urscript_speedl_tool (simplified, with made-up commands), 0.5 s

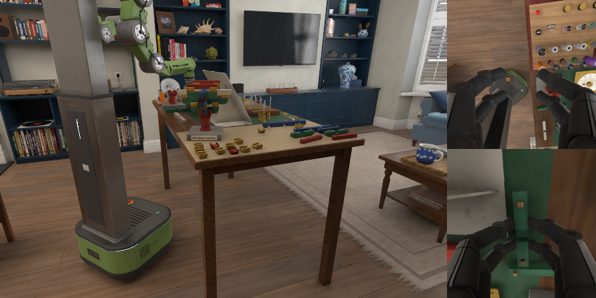R -190 297 1663, 9 100 3, -93 9 -36, 13, tips 18 -14 146, 18 15 146, -18 15 146, -18 -14 146. L -575 -43 2056, 0 100 0, 98 0 20, 44, tips 18 30 146, 18 -30 147, -18 -30 147, -18 30 147. Base. Camera 1158, 0 33 94, 100 1 0

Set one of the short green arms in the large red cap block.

right: speedl(in_tool([-0.153, 0.047, -0.143, -0.01, -0.07, -1.00]), a=5)
right: rq_move(255)
right: set_thumb([0.000, 0.000, 0.000])
right: set_index([0.000, 0.000, 0.000])
right: set_middle([0.000, 0.000, 0.000])
right: set_ring([0.000, 0.000, 0.000])
left: speedl(in_tool([0.000, 0.000, 0.000, 0.00, 0.00, 0.00]), a=5)
left: rq_move(166)
left: set_thumb([0.000, 0.000, 0.000])
left: set_index([0.000, 0.000, 0.000])
left: set_middle([0.000, 0.000, 0.000])
left: set_ring([0.000, 0.000, 0.000])
set_base([0.000, 0.000, 0.000])
